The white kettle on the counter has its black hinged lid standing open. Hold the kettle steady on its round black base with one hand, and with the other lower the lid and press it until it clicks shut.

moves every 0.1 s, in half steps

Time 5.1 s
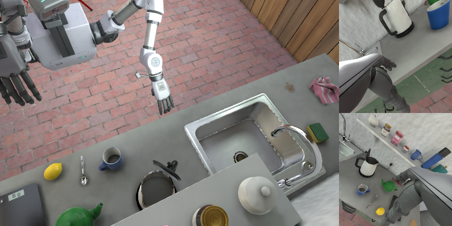C560 R412637351500600500544500410096t515488623i526605624m505606625r484606622l460602603e374654411 L503747405500600500456500590096t515512623i526395624m505394625r484394622l460398603e494658499

hold
B500504500
B501514500
B503529500
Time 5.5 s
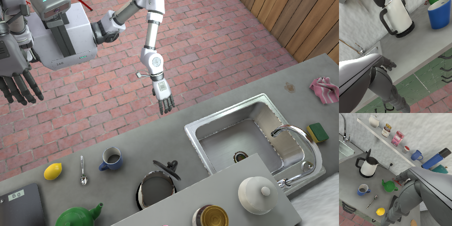C560 R415637352500600500544500410096t515488623i526605624m505606625r484606622l460602603e376654412 L506748406500600500456500590096t515512623i526395624m505394625r484394622l460398603e495658500

B504543500
B505554500
B505561501
B506563501
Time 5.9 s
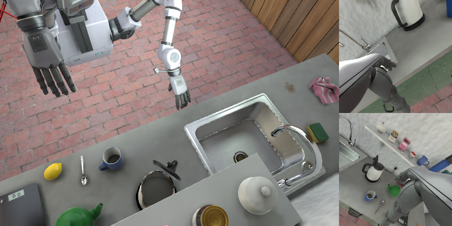C560 R437637360500600500544500410096t515488623i526605624m505606625r484606622l460602603e395654419 L528747414500600500456500590096t515512623i526395624m505394625r484394622l460398603e515658507

B506563500
B505560500
B504550500
B503538500
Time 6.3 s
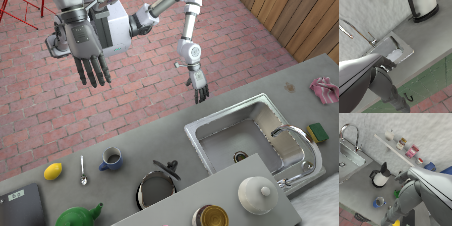C560 R459637369500600500544500410096t515488623i526605624m505606625r484606622l460602603e419654428 L550747423500600500456500590096t515512623i526395624m505394625r484394622l460398603e538658516

B502525500
B501511500
hold
hold
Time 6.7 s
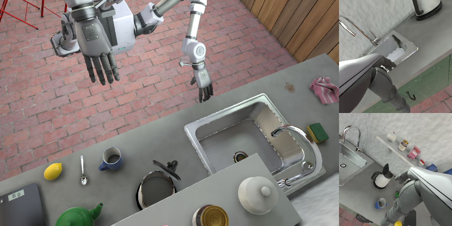C560 R463637370500600500544500410096t515488623i526605624m505606625r484606622l460602603e425654430 L554747424500600500456500590096t515512623i526395624m505394625r484394622l460398603e544658519

hold
hold
hold
hold
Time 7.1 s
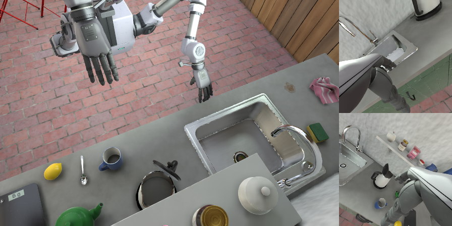C560 R463637370500600500544500410096t515488623i526605624m505606625r484606622l460602603e424654430 L554747424500600500456500590096t515512623i526395624m505394625r484394622l460398603e544658519

hold
hold
R507504494499500497500t500502501i500499501m500498500r500498500l500499501 L503496503494500504500t500499501i500501501m500502500r500502500l500501501
R514510486500498496500t500505501i500495501m500495500r500495500l501496502 L506492507486498509500t500495501i500505501m500505500r500505500l501504502
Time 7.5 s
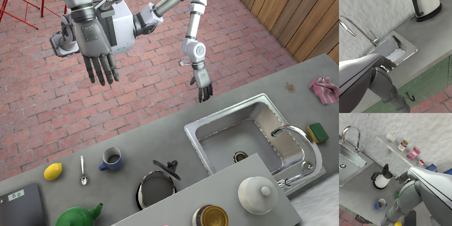C560 R463637369501600499544499410096t515489623i526604625m505605625r484605622l460601604e425654429 L554747424498600497456502590096t515511623i526396625m505395625r484395622l460399604e545659520

R524518477499498491500t500508501i499492501m500492500r501492500l501494503 L512488509476496517500t500492501i499508501m500508500r501508500l501506503
R530520473498498489500t500509501i499492500m500490500r501491500l501493503 L515484510470496521500t500490501i499508500m500510500r501510500l501507503
R533524470498498489500t500510500i500495498m500489500r501490500l501494503 L518484509466496521500t500490500i500505498m500511500r501510500l501506503
R532524472498496489500t500510500i500497498m500489500r501490500l501494503 L516486504467496519500t500490500i500503498m500511500r501510500l501506502
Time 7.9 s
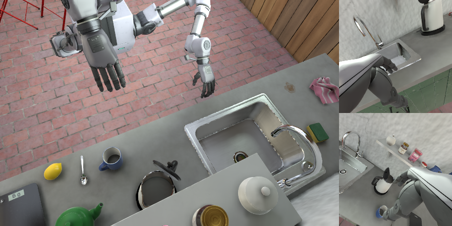C560 R470641364509600498545495411076t515501625i525592626m505592625r485593622l462593607e428660424 L557743425485596476452514587076t515498625i525408626m505408625r485408622l462407607e557680538

R533526470497496486500t500511500i500496499m500490500r501489500l502493502 L513488499467494519500t500490500i500504499m500510500r501510500l502507502
R530524473497498486500t500511500i499493500m500490500r501489500l502491501 L513490494467494519500t500495500i500505500m500505500r500505500l502508502
R527524476497498486500t500511500i499490500m500489500r501489500l502491501 L511492487469496520500t500496500i500505500m500503500r500504500l501505501
R523524479499498487500t500510500i499489500m500489500r501490500l502491500 L507494483471496519500i500505500m500502500
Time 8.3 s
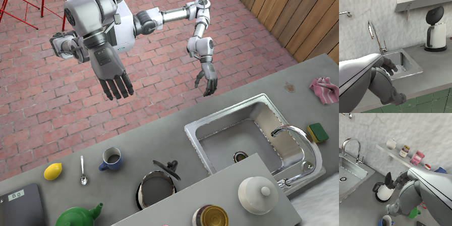C560 R476647358518598497546488412051t515515625i524583625m505579625r486579622l465582609e432669417 L559741423473585455447526581062t515491624i524413625m505415625r486415622l464416610e563715547

R523524479497498486500t500509500i499489500m500489500r501490500l502491500 L507494477472496517500t500497500i500502500e493668478
R524526477497498486500t500509500i499490500m500489500r501489500l502490500 L503494469470496521500t500491500i500504500m500503500
R526530478497498486500t500509500i499490500m500495500r500495500l502490500 L501494460469496524500t499500500i500501500m500501500
R526530478495498485500t500503500i500495500m500496500r500496500l501495500 L502492451469494524500t500502500i500501500m500499500
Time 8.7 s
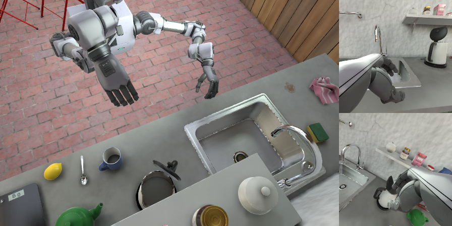C560 R481652354528596495546482413028t515526625i523570626m505568625r487568622l467569609e434679412 L559739416463569438440533573055t515487625i524416625m505418625r486416622l464416610e560748540

R526532478496498483500t500504500i499495500m500498500r500498500l501496500 L499492442470494527500m500499500
R524532477496498483500t500503499i500498500 L495492431472496528500t500502500
R522532481496496483500t500509498i500495499m500497499 L490490425474496528500
R524532482496496483500t499500500i500499500m500499500 L488490420475496531500
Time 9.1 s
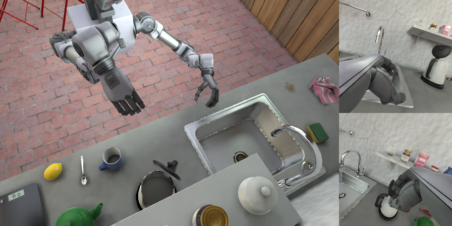C560 R487658349539592492545473415019t515531623i522565625m505565625r488566622l468566609e437691408 L558736401453547425431533564058t515490625i524416625m505417625r486416622l464416610e548775516

R524532482496498481500t500498501i500499500 L486490415479498533500
R522534481496498481500m500501500 L480490408481498533500
R522534483495498481500t500499500 L476490403483496532500
R522534483495498481500 L471490399485496533500
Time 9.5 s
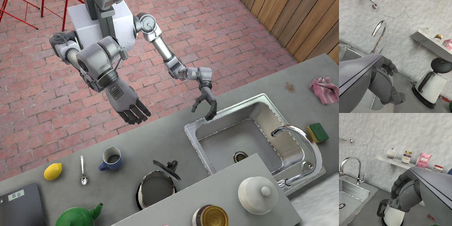C560 R492665345551585490542464417022t515528624i522566625m505565625r488566622l468566609e440703405 L553733382446525420423524559058t515490625i524416625m505417625r486416622l464416610e532785490

R522536483495498481500 L468488395487498534500
R522536483495498481500 L464486394490498532500
R522534483495498481500 L461488395495496530500
R521536485495498481500 L457488395497496529500
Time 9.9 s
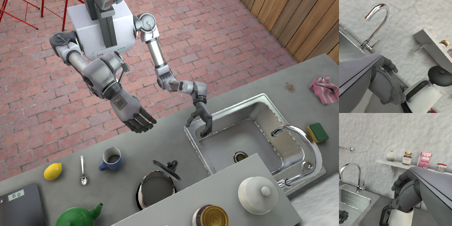C560 R497672342563577487538456419022t515528624i522566625m505565625r488566622l468566609e441715405 L545730360443507418419509557058t515490625i524416625m505417625r486416622l464416610e515782467

R518532488496498483500 L460488409497496525500
R514526491497498486500 L469490430498498516500
R509516493497500490500 L483494457500498511500
R505508498500500496500 L494496483
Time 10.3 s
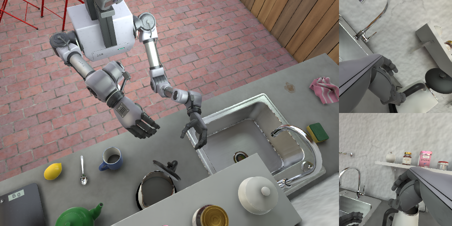C560 R499676340569571486534450420022t515528624i522566625m505565625r488566622l468566609e442723405 L539727347443500418418500557058t515490625i524416625m505417625r486416622l464416610e505775455

R502502501
hold
hold
hold
R510502491t500501500i500499500m500499500r500498500l500498500 L493500484t500499500i500502500m500502500r500502500l500501500
